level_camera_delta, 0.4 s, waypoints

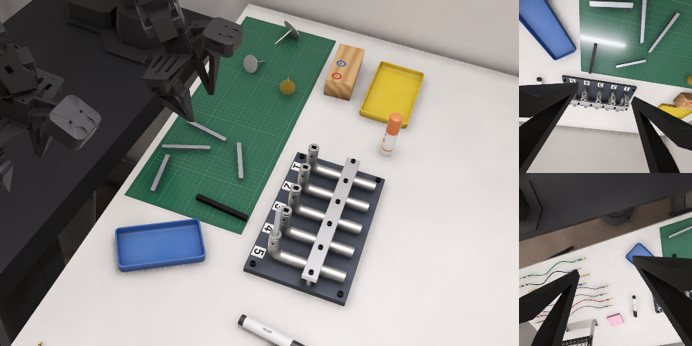R -254 639 576, -3 100 0, 40 1 92, 66. L -41 700 788, 36 93 -10, 41 -6 91, 66. Camera 899, 5 74 68, 100 -7 0

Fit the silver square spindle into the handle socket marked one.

R472500452500501500500 L524522436488500473500
